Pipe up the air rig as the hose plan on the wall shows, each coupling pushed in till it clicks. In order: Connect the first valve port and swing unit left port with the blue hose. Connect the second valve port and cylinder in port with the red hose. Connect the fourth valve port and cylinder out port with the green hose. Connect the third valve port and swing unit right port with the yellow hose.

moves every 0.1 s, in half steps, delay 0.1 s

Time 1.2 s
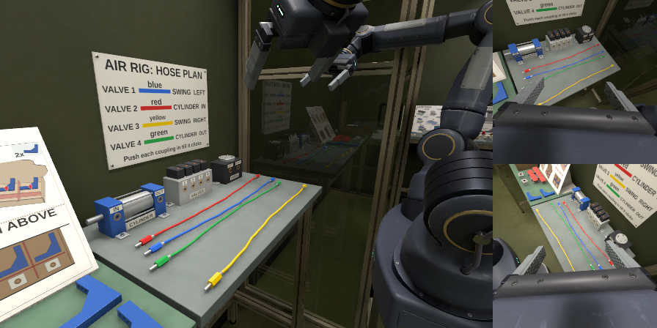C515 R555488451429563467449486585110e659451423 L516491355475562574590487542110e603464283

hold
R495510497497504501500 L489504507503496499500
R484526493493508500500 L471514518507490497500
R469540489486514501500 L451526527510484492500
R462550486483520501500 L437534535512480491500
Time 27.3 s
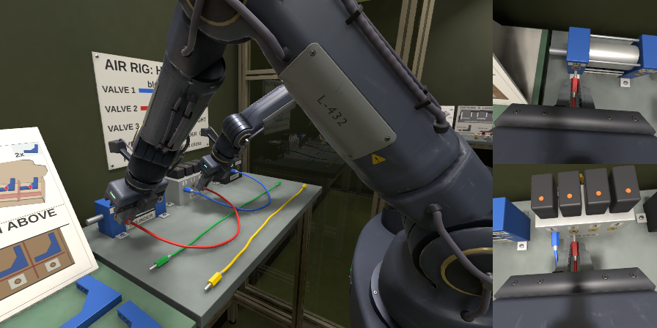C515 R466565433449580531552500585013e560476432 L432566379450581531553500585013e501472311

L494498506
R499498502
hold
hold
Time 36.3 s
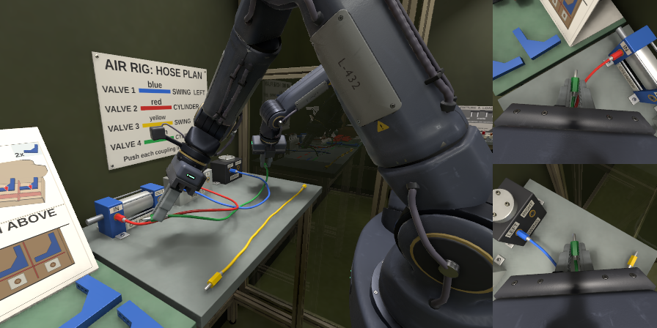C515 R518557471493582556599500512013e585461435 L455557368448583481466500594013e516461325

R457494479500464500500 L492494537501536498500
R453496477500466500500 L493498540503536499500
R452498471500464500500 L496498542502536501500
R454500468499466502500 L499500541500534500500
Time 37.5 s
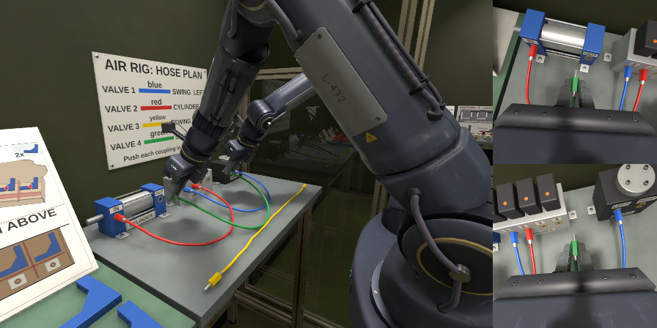C515 R485559448456583534561500579013e576467437 L454559398450583524544500590013e510466324

R477534496499488502500 L493534519503512499500
R488520500 L497520510
hold
hold
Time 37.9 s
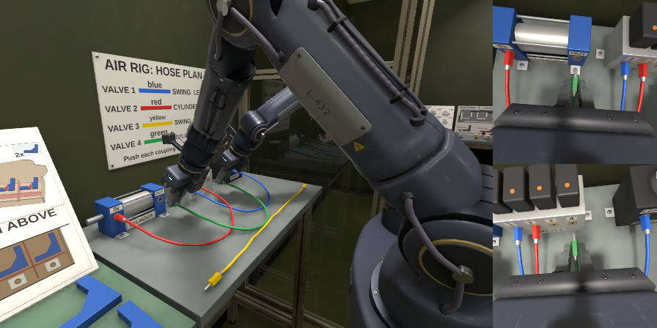C515 R479565446452582530553500585013e571471438 L453566403453583530553499585013e505470327

hold
L501500498
hold
R500498500 L498498499
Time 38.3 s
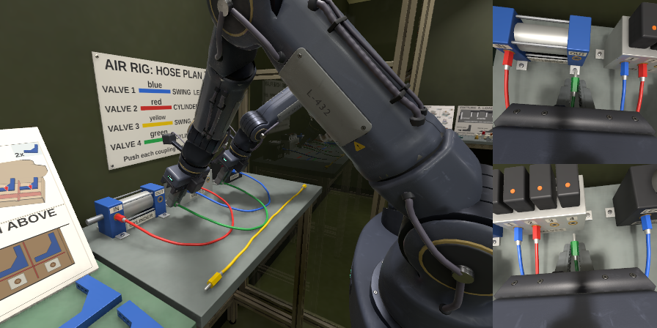C515 R479565446452582530553501585013e571471438 L453566403453583530553499585013e505470327

R492500505501500498500 L490498506497500501500
R485500510 L484498511
R484500511 L484498511
R485498510 L486496508
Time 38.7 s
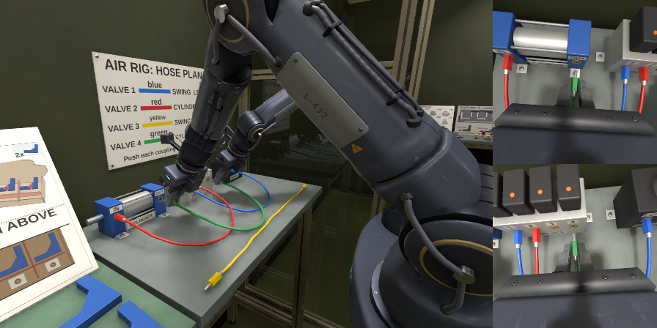C515 R477566447453583530553500585013e570473439 L451566404453583529553501585013e504472328

R486498508500498500500 L486498508
R489498507 L488498509
R493498503 L492498505
hold
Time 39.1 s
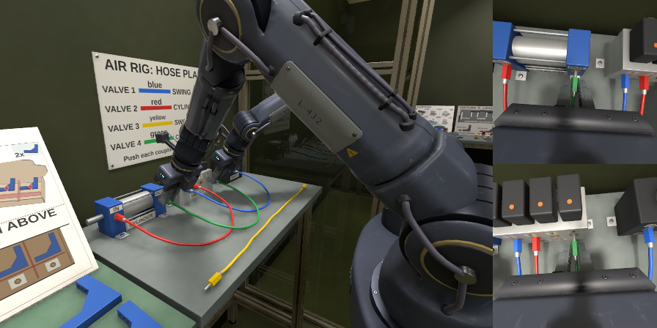C515 R474565449453583530552500585013e568475440 L447566406453584529553501585013e502474329

hold
R492498505 L492498505
R485498510 L486498508
R481498512 L481500512
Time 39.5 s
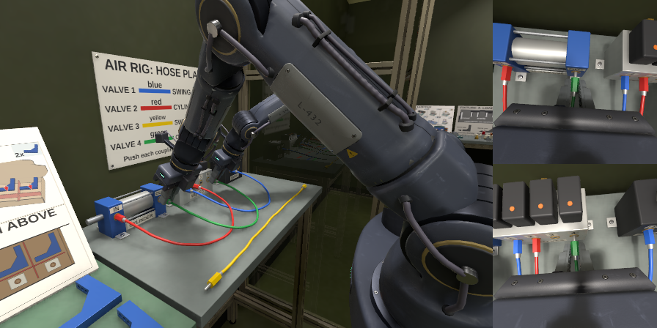C515 R474565449453583529552500585013e568476440 L447566406453584529553500585013e502474330

R482500510 L482500510
R481500512 L481500512
R481500512 L478500513
R486498508
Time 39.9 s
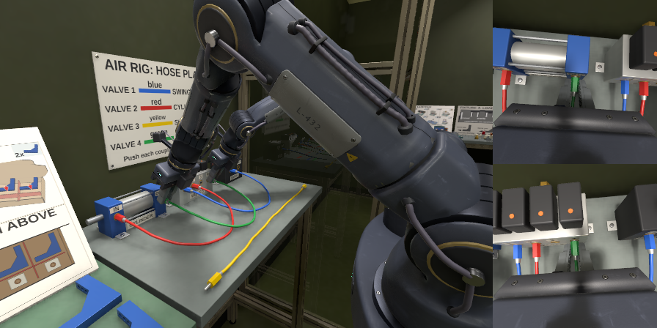C515 R472565451454584529553499585013e566478441 L445566408454584528553501585014e500477331

hold
hold
R492498505 L491498504
R496498502 L496498502
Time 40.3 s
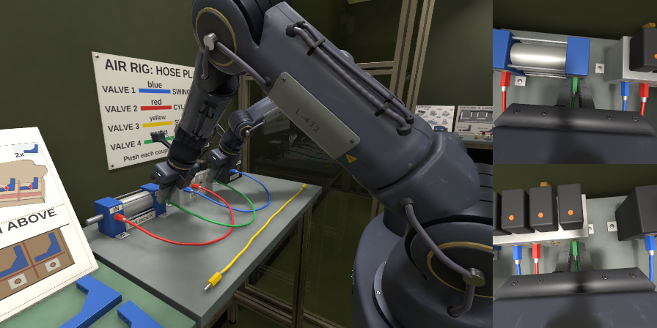C515 R472565451454584529553499585013e566478441 L445566408454584528553501585013e500477331

R500498500 L500498500
R503498499 L503498499
hold
hold
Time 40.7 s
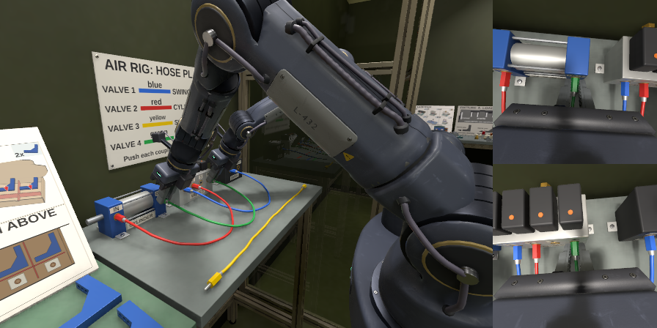C515 R472566451453583529552500585013e567477441 L445566408453584528553501585013e501476330

R503498499502500501512 L501498498501500503512
hold
hold
hold
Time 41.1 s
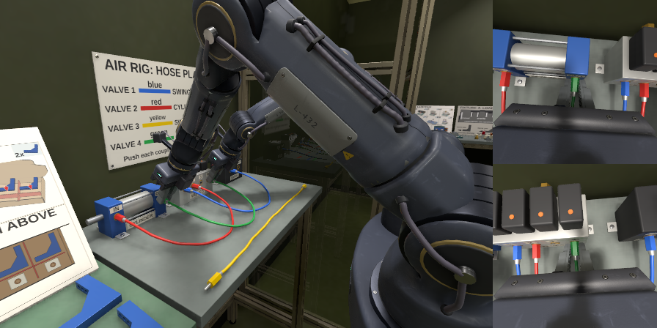C515 R472566451452583530552499585013e567477441 L445566408452583529553501585013e501475331

hold
hold
R502496497500502500500 L505496499
R511478493500506500500 L514478492500496500500
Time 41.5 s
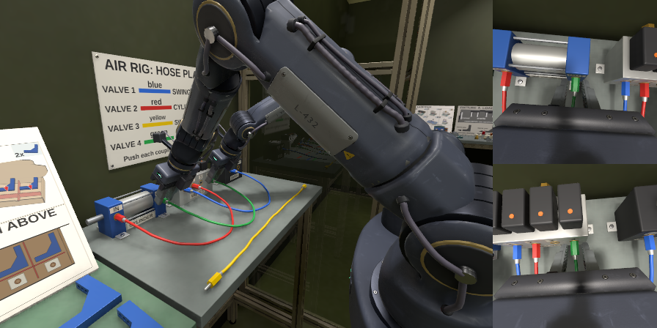C515 R472565451452583530552499585025e567476441 L445566408452583529553501585025e501475330

R525460489500510500500 L522458483500490500500
R542458492499518502500 L530456473501478498500
R553470501498526499500 L531472463501470498500
R557484510498532499500 L530486457500466500500
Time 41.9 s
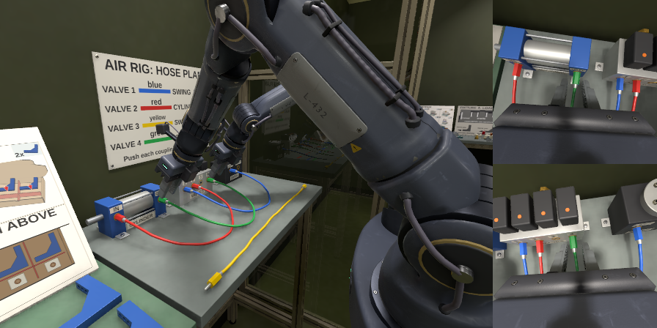C515 R477559449455583533559500581025e571471438 L449559404450583525545500589025e506470328

R557492513500534500500 L527494455500464500500
R559498514500534500500 L526496457500464500500
R559498514500534500500 L528496456498464499500
R559498514498536499500 L528496456498464499500
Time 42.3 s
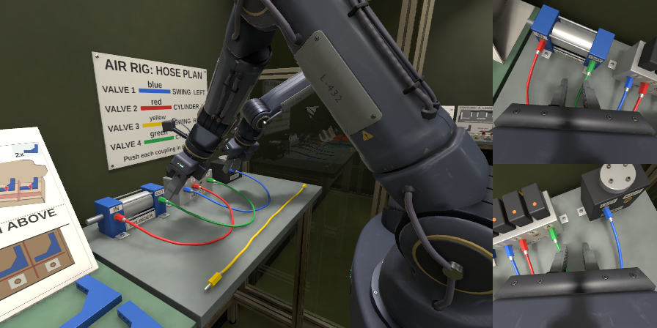C515 R489557452464583543577500564025e576466435 L455557395446583512520500598025e512465328

R557496513498534499500 L527498458500464500500
R559496514500534500500 L527498458500464500500
R559498514501534498500 L528498456498464499500
R560498512499534497500 L531498456499464497500
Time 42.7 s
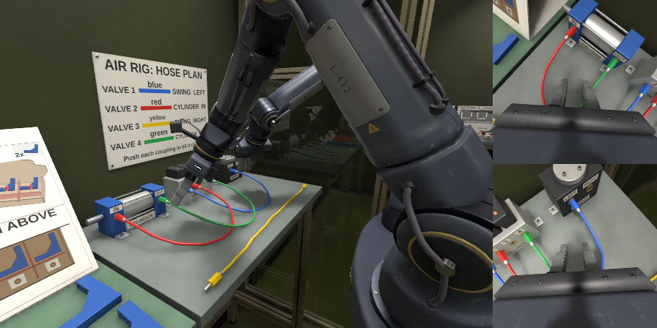C515 R502557455476583550591501541025e580463433 L460557386445583496493500600025e516462329

R560496512498534499500 L531498456501464498500
R560498512498534499500 L530496457500464500500
R558498511500534500503 L530498457498464499503
R561500511500534500500 L531500456500464500500
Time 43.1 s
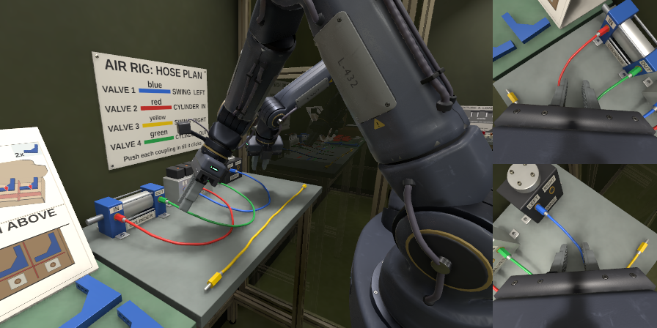C515 R514556458490584554599501517025e583461432 L467556376449584482466500594025e519460328

R562500509498534499500 L534502455500464500500
R563504507498534499500 L537504454500464500500
R564508506500534500500 L537508454499466497500
R568514503500534500500 L542514453499466497500
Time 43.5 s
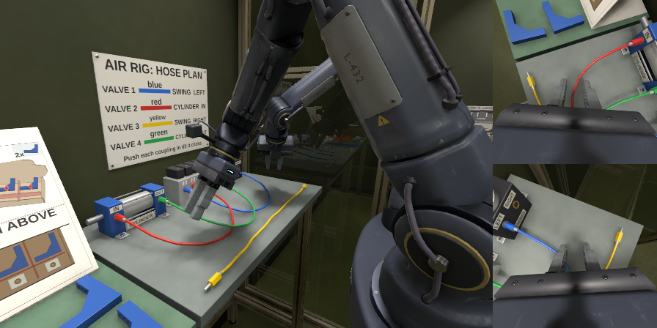C515 R528557460504584554600501491028e587459431 L474557367455584469442499581028e521459328

R568520499498534499500 L546518450500464500500
R573526495498534499500 L551524449500464500500
R572528492499532497500 L551528449501466498500
R560524494501526498500 L543526458501472498500
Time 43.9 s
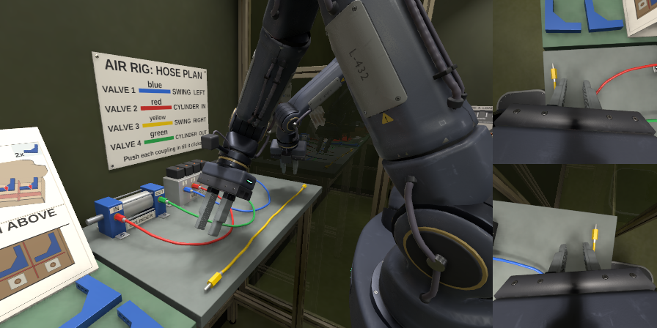C515 R543561461518585550594500465028e589458431 L484561356466584458422500563028e523458327

R543518495500520500500 L532518470498478499500
R523510497 L519510483498488499500
R508502498
hold
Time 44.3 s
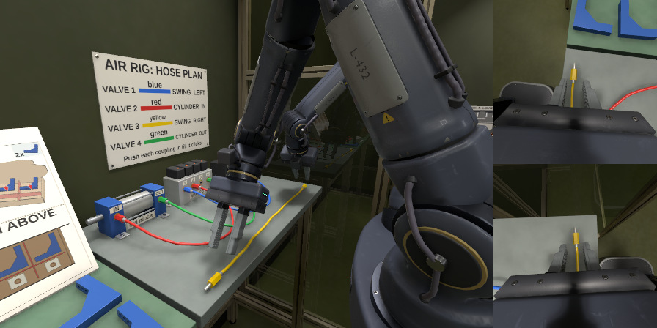C515 R552566460526585547588500452028e590458432 L491566350474584453413500549028e523458327

L501498498
hold
hold
L501500498
hold
R501500498
L501498498
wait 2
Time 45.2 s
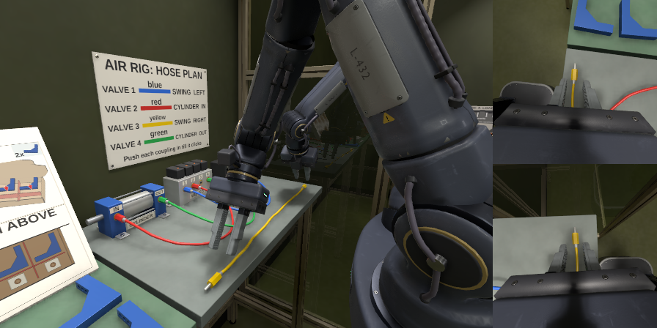C515 R552566460526585547588500452028e590458432 L491566349474584453413501549028e523458327

R507512509500502500500 L495514488502498501500
R512528519 L492530479
R515536523 L489538475
R514538520 L490538478
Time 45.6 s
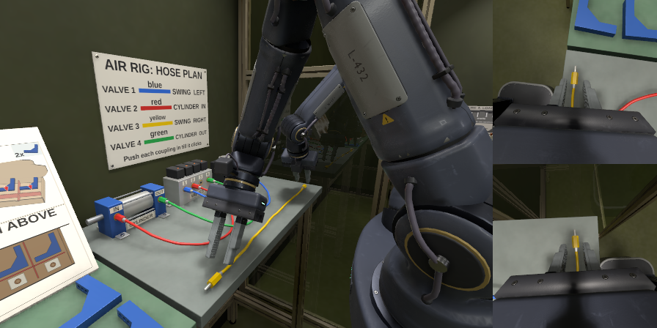C515 R554570462526585546587500451028e588459433 L489570347474585453413500549028e521459327

R511532513 L492532482
R508522507 L497522489
R505510503 L500512496
R503502499499502502500 L501502498502498501500
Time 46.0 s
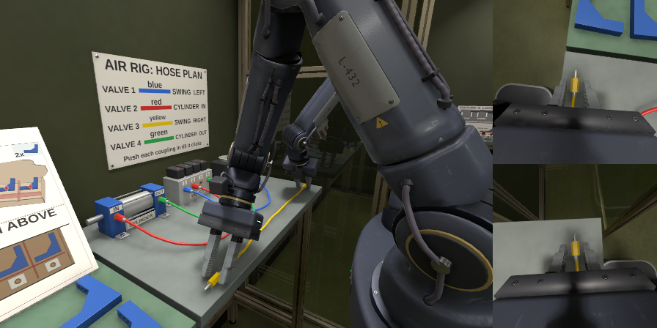C515 R556576465526585546587500451028e585462436 L488576343474585453413500549028e518461330

hold
R501498498500500500472 L501498498500500500472
hold
hold
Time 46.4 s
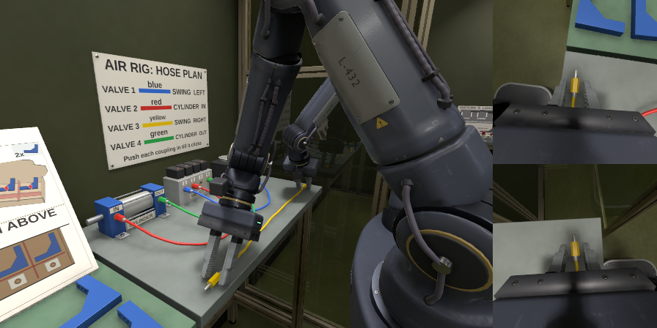C515 R556576465526585546587500450027e585462436 L488576343474585454412500548028e518461330

hold
hold
hold
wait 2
R501482498500492500500 L505482503500510500500
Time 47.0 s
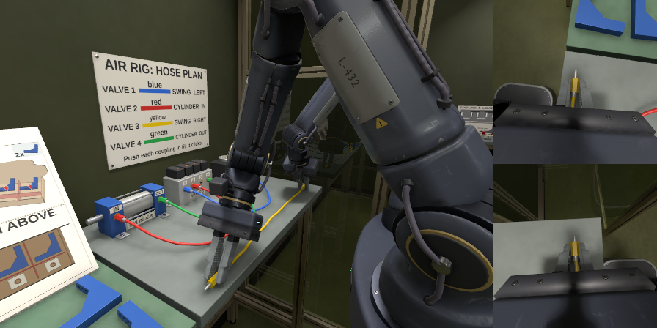C515 R556576465526585546587500451013e585462436 L487576343474585454412500548013e518461330

R499464497500482500500 L507462509500520500500
R494452499500472500500 L505452519502528501500
R485452505500468500500 L501452533500534500500
R477458512500468500500 L494460545500536500500
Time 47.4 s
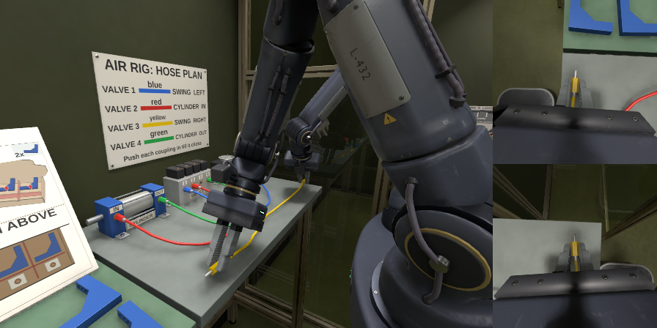C515 R555570465520585549593500462013e591459434 L488570346468585458420499560013e522458325

R467464516502466501500 L487464557500538500500
R465468516502466501500 L486468559500536500500
R465470516500464500500 L488470560500536500500
R464474514499466502500 L488474560500536500500
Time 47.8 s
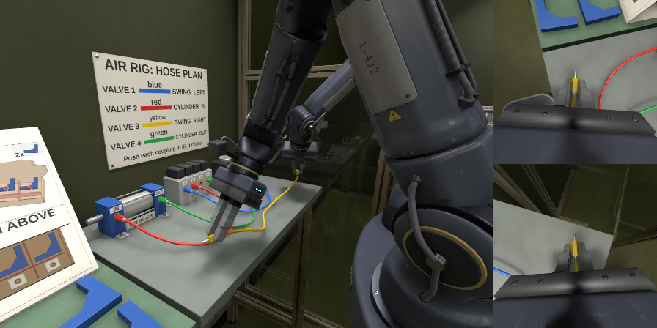C515 R548562468507585553599500487013e598456432 L486562358458585468439500579013e525456323

R461476514499466502500 L486476566502536501500
R459480518500466500500 L486482571502536501500
R458486517502466501500 L489486577500538500500
R456492516502466501500 L488492579500536500500
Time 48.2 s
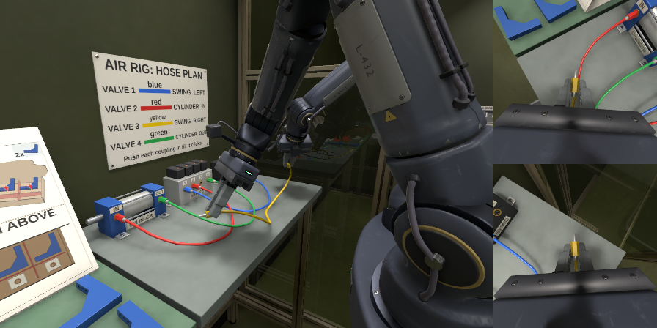C515 R540557472493585552599500513013e602456433 L483557372451585481463500593013e525456325

R455494517500464500500 L489496584502536501500
R452496518500464500500 L489498589502538501500
R452498518499466502500 L488498591502538501500
R453500516499466502500 L489500589502536501500
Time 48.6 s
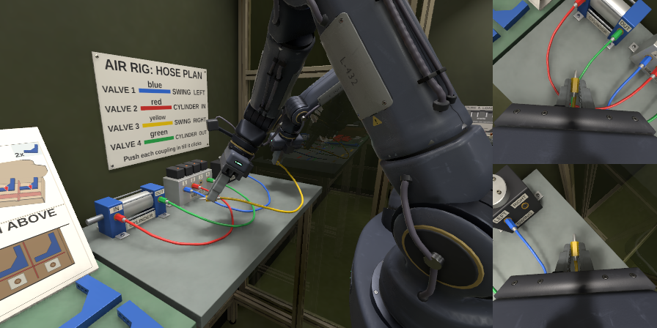C515 R529556476480585549592499539013e601457435 L480556391447585495491500600013e522459332

R454500515500466500500 L492500588500536500500
R456500516502466501500 L493502591500538500500
R456502516502466501500 L493502591503536499500
R454502515500464500500 L494502592503536499500
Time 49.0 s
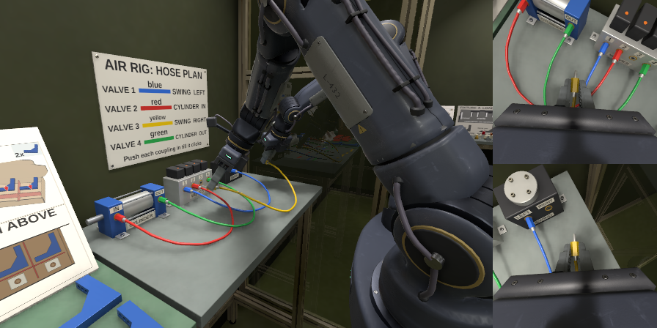C515 R519556480468585542579500561013e599460440 L478556411448585509518501598013e518465340

R457506514499466502500 L496504589502536501500
R459516515499468502500 L494516580502534501500
R462526513500472500500 L492528568502528501500
R469534509502480501500 L491536546500520500500
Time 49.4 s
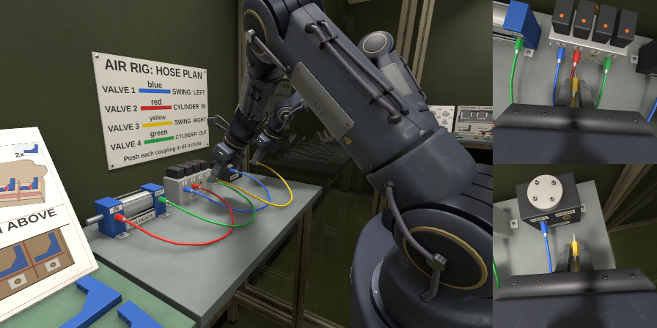C515 R509559484458585532561500579013e597466447 L476558431452585523544500590013e514472348

R480534507502490501500 L494534526500512500500
R490520501500496500500 L497520510
R499504497500498500500
L500498496
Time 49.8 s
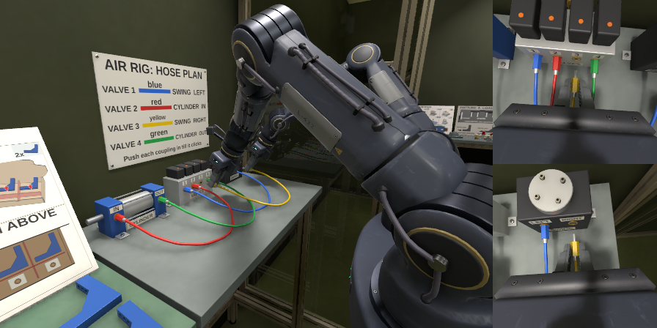C515 R504566486455585528553500585013e593471453 L474565439455585528553500585013e511478353

hold
R501498498
hold
hold
hold
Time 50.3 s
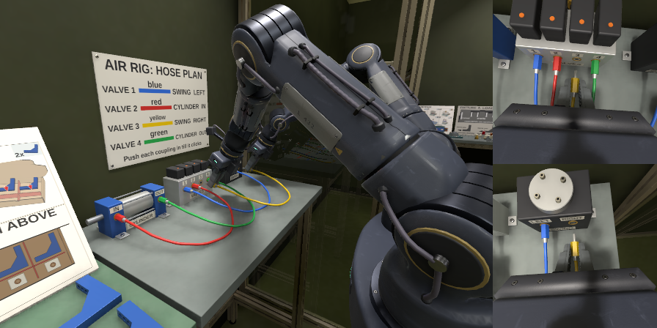C515 R504566486455585528553500585013e593471453 L474565438455585528553500585013e511479353

hold
R491496504 L491498504
R482496508 L480498509
R480498509 L480500509
R484498507500498500500 L486498508502502501500
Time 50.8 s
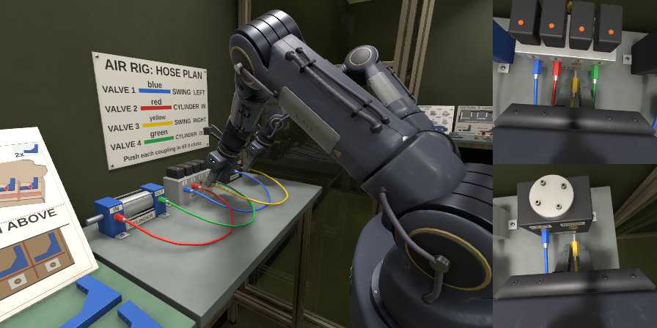C515 R501565487455585528553500585013e592472453 L471566440455585527552500585013e510480354

R487496506 L489496507
R487496506 L487498506
R492498502 L491498504
hold
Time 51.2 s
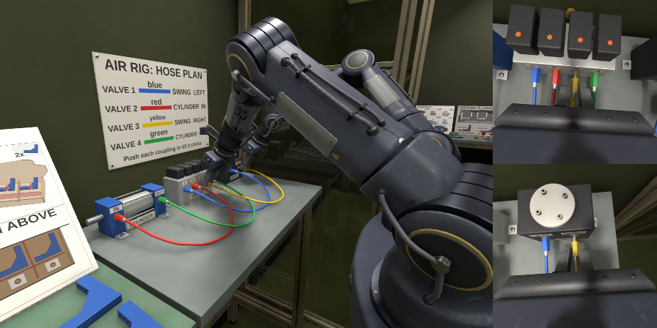C515 R499565489455585527552500585013e590475455 L469566442455585528553500585013e508482355

hold
hold
R491498504 L492498502
R484498507 L484498507
R480498509 L480498509
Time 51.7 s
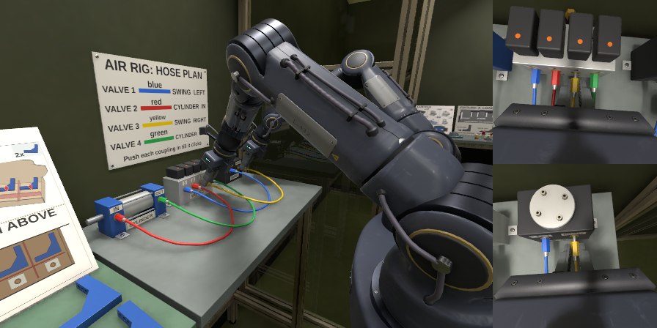C515 R498565489455585527552500585013e590475456 L469566442455585528553500585013e508483355

R480498509 L480498509
R479498511 L479498511
R479498511 L479498511
R484498507 L486498508503500502500
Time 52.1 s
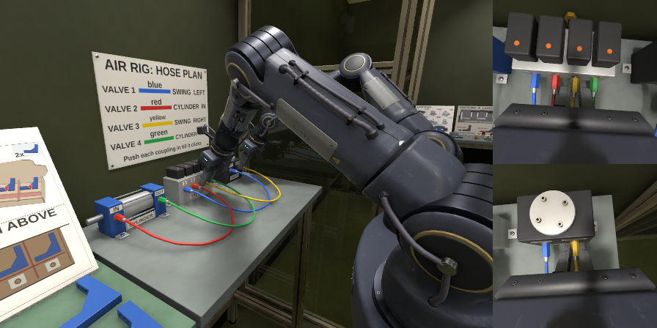C515 R496565491456586527552500585013e588478457 L466566443456585527553500585013e507485356

hold
hold
R491496504 L491498504
R496496500 L497498501
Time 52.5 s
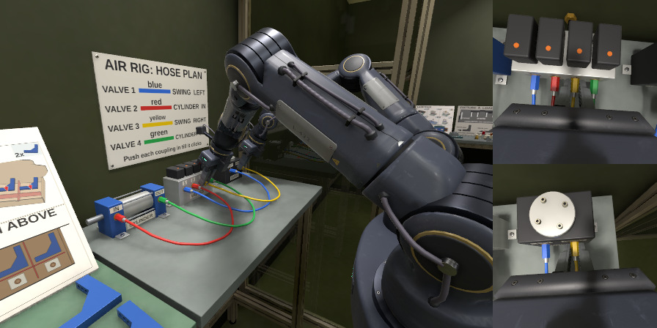C515 R496566491456586527552500585013e588478457 L466566443456586527553500585013e507486357

R498496499 L499498497
R499496497 L502498497
R499496497
hold
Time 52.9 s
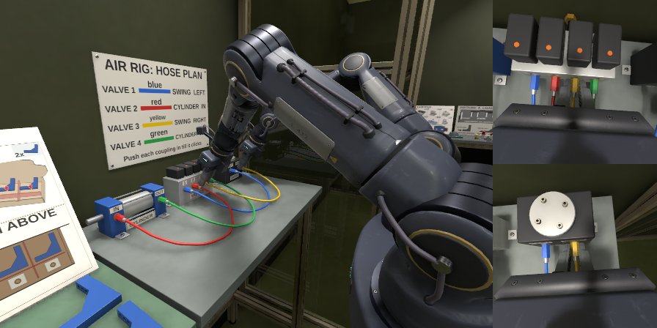C515 R496566491455585527552500585013e588477456 L466566443455585528553500585013e507484356

R499496497
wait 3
L502496497
L505496496
hold
hold
R502496497502500501512 L505496496500500500512
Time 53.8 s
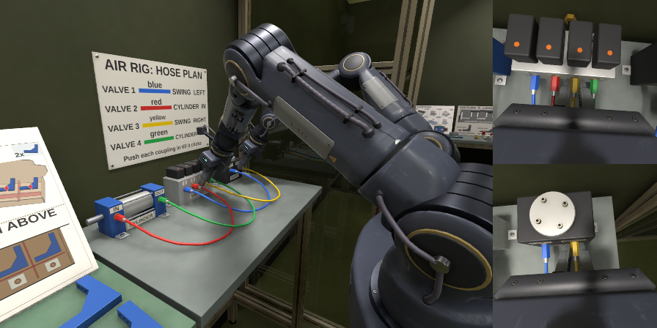C515 R496566491455585527552500585013e589476456 L466566443455585529553500585013e507484356

hold
hold
hold
hold
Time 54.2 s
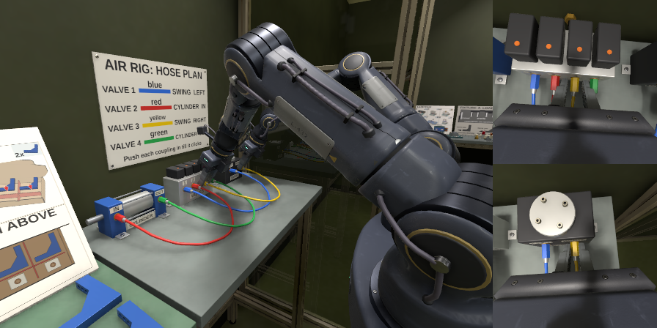C515 R496566491455585528552500585017e589476456 L467565443455585529553500585025e508484356

hold
R505490496 L503490495
R513472489 L513470489
R526452483500500500506 L526452480500500500506
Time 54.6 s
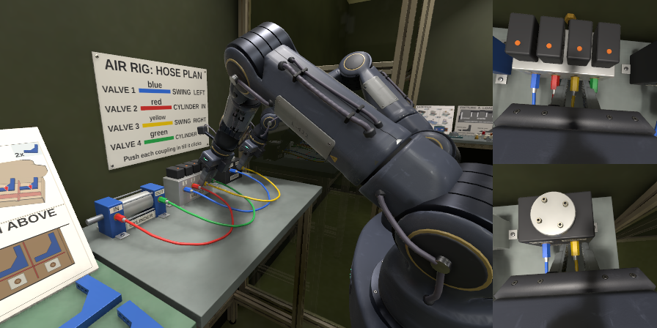C515 R497564490455585528552500585025e590475455 L467564443455585528553500585025e508482354

R540440480 L535442469502500501500
R553438478501500503517 L541440462501500503517
R561440476502500504500 L548438454502500504500e533444457
R566440474502500504529 L551438449502500504528
